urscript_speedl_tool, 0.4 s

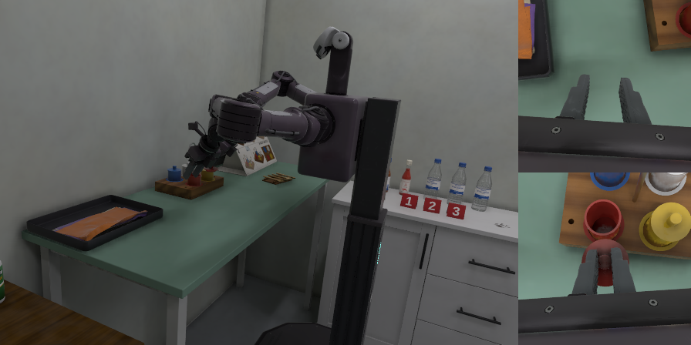R -158 357 1461, -53 84 13, 25 0 97, 14. L -202 349 1260, -44 84 33, 59 0 81, 33. Base. Camera 489, 2 25 97, 100 -8 0

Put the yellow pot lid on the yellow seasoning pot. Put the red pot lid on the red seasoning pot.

speedl(in_tool([0.013, 0.000, 0.008, 0.00, 0.00, 0.00]), a=5) # right
rq_move(254) # right
speedl(in_tool([0.000, 0.000, 0.000, 0.00, 0.00, 0.00]), a=5) # left
rq_move(178) # left
set_base([0.000, 0.000, 0.000])
